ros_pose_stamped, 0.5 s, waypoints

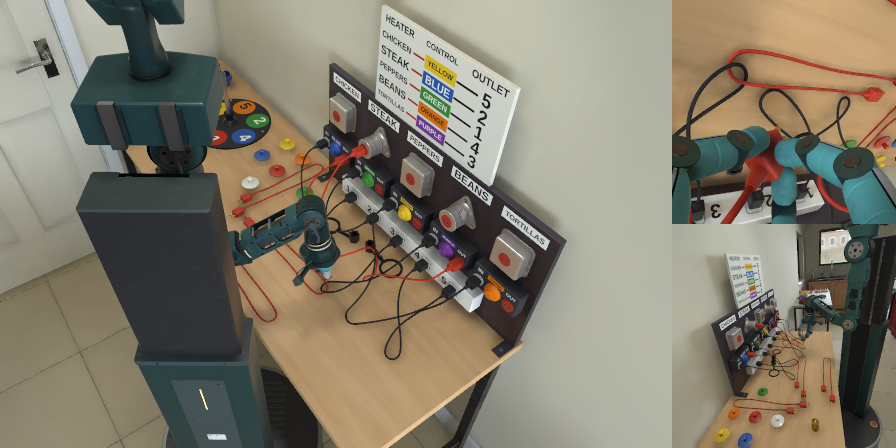R 179 -251 159, 49 9 -87, 77 42 48, 12, tips 0 -21 151, 2 1 149, -18 11 151. Base. Camera -758 -289 1308, 68 -1 -73, 0 -100 1
pose: {position: {x: 0.1791, y: -0.2512, z: 0.1587}, orientation: {x: 0.509, y: 0.821, z: 0.174, w: 0.190}}
gripper: {position: 0.0124}
thumb: {thumb_x: 0.0000, thumb_y: -0.0208, thumb_z: 0.1508}
index: {index_x: 0.0015, index_y: 0.0009, index_z: 0.1490}
middle: {middle_x: -0.0182, middle_y: 0.0105, middle_z: 0.1505}
base: {forward: 0.0000, left: 0.0000, turn_left: 0.000}

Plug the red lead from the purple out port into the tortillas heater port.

pose: {position: {x: 0.1882, y: -0.2685, z: 0.1586}, orientation: {x: 0.680, y: 0.613, z: 0.233, w: 0.328}}
gripper: {position: 0.0005}
thumb: {thumb_x: -0.0010, thumb_y: -0.0029, thumb_z: 0.1411}
index: {index_x: 0.0009, index_y: -0.0002, index_z: 0.1489}
middle: {middle_x: -0.0016, middle_y: -0.0085, middle_z: 0.1376}
